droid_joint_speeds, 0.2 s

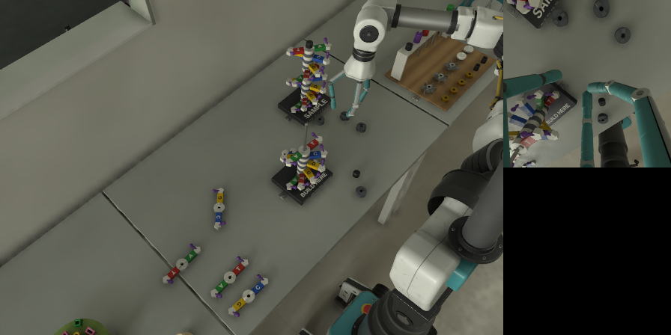R joints 111 72 -105 102 -78 87 15, 478 -319 922, -3 14 -99, -97 -25 0, 27, tips 0 -47 199, 6 3 200, -6 4 200. Torso joints 289. Base. Camera 35 449 1936, 42 -35 -84, -70 -71 -6

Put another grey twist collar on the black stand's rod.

[-0.03, 0.13, -0.10, 0.02, -0.03, -0.28, 0.87, 0.85, 0.000, 0.000, 0.000, 0.000, 0.000, 0.000, 0.000, 0.000, 0.000, -0.001, 0.000, 0.000, 0.00]
